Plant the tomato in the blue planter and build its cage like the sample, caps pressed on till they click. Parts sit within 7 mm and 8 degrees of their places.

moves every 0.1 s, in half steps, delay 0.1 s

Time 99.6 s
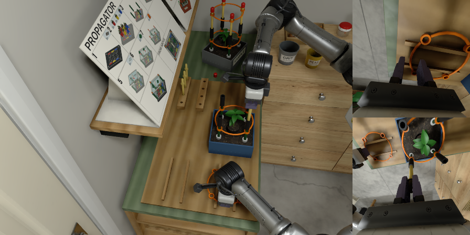C550 R554697421500600500520500598011e585654497 L529757361500600500519501598030e583709300

hold
hold
R500496500
R500482500
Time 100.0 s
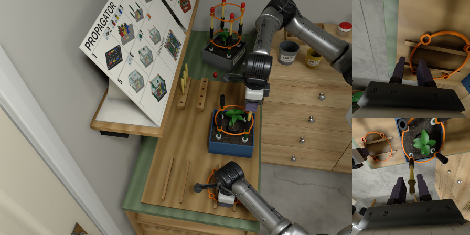C550 R554697421500600500520500598028e585654497 L529757361500600500519501598030e583709300

R499466503500500500504
R494450509
R485446522
R470472546
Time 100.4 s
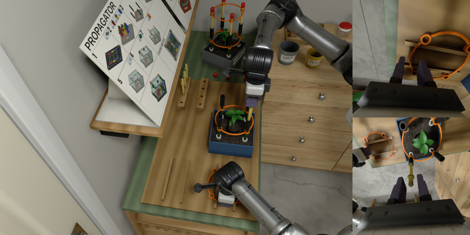C550 R553689423500600500520500598032e587651497 L529757361500600500519501598030e583709300

R458504571e515514538
R456532582
R457548583
R462560580
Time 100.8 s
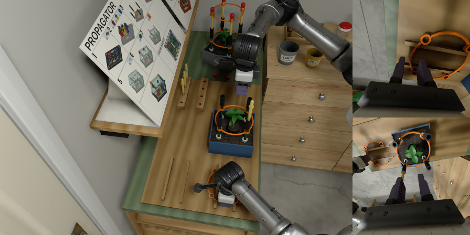C550 R546689436500600500520500598032e590654504 L529757361500600500519501598030e583709300

R465562578
R465564578
R467566577e516534535
R466566575
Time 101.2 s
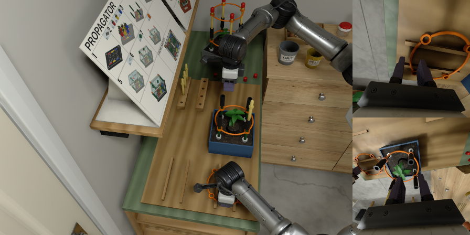C550 R537703453501600500520500598032e592664513 L529757361500600500519501598030e583709300

R463564575
R460562574
R456560575
R447554573
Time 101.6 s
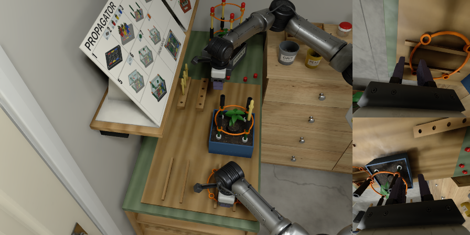C550 R529717469501600500520500598032e594672519 L529757361500600500519501598030e583709300

R440548573501498502500e488522493
R432540568e478516481
R426532566
R418524561
